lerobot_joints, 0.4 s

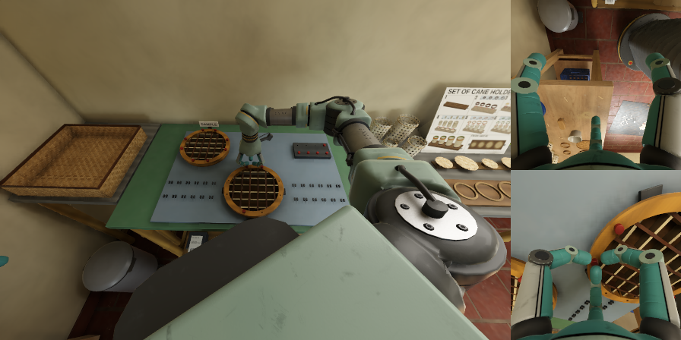R joints 72 44 -88 92 -132 96 52, 514 -263 61, 0 0 -100, -85 53 0, 16, tips 0 -16 132, 14 8 132, -14 8 132. L joints 115 78 -95 120 -123 130 -93, 358 402 316, 0 0 -100, 0 -100 0, 142, tips 0 82 147, 71 -41 147, -71 -41 147. Torso joints 417. Base. Head -30 53. Camera 90 -36 644, 52 -31 -80, -51 -86 0
{"right_j1.pos": 71.9, "right_j2.pos": 44.4, "right_j3.pos": -88.0, "right_j4.pos": 92.2, "right_j5.pos": -132.3, "right_j6.pos": 95.6, "right_j7.pos": 51.8, "right_grip.pos": 11, "right_thumb_x.pos": 0.0, "right_thumb_y.pos": -15.6, "right_thumb_z.pos": 131.6, "right_index_x.pos": 14.1, "right_index_y.pos": 8.1, "right_index_z.pos": 131.8, "right_middle_x.pos": -13.6, "right_middle_y.pos": 7.8, "right_middle_z.pos": 131.8, "left_j1.pos": 114.5, "left_j2.pos": 77.5, "left_j3.pos": -95.4, "left_j4.pos": 120.0, "left_j5.pos": -122.7, "left_j6.pos": 129.6, "left_j7.pos": -92.8, "left_grip.pos": 100, "left_thumb_x.pos": 0.0, "left_thumb_y.pos": 82.0, "left_thumb_z.pos": 146.6, "left_index_x.pos": 71.1, "left_index_y.pos": -41.1, "left_index_z.pos": 146.5, "left_middle_x.pos": -71.1, "left_middle_y.pos": -41.1, "left_middle_z.pos": 146.5, "t1.pos": 417.0, "forward.pos": 0.0, "left.pos": 0.0, "turn_left.pos": 0.0, "pan.pos": -30.4, "tilt.pos": 52.6}

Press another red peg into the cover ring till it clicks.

{"right_j1.pos": 71.5, "right_j2.pos": 58.0, "right_j3.pos": -87.4, "right_j4.pos": 90.3, "right_j5.pos": -127.3, "right_j6.pos": 91.9, "right_j7.pos": 37.7, "right_grip.pos": 13, "right_thumb_x.pos": 0.0, "right_thumb_y.pos": -17.0, "right_thumb_z.pos": 132.2, "right_index_x.pos": 15.2, "right_index_y.pos": 9.1, "right_index_z.pos": 132.8, "right_middle_x.pos": -14.5, "right_middle_y.pos": 8.6, "right_middle_z.pos": 132.8, "left_j1.pos": 114.5, "left_j2.pos": 77.5, "left_j3.pos": -95.4, "left_j4.pos": 120.0, "left_j5.pos": -122.7, "left_j6.pos": 129.5, "left_j7.pos": -92.9, "left_grip.pos": 100, "left_thumb_x.pos": 0.0, "left_thumb_y.pos": 82.0, "left_thumb_z.pos": 146.6, "left_index_x.pos": 71.1, "left_index_y.pos": -41.1, "left_index_z.pos": 146.5, "left_middle_x.pos": -71.1, "left_middle_y.pos": -41.1, "left_middle_z.pos": 146.5, "t1.pos": 417.0, "forward.pos": 0.1, "left.pos": 0.0, "turn_left.pos": 0.0, "pan.pos": -30.4, "tilt.pos": 52.6}
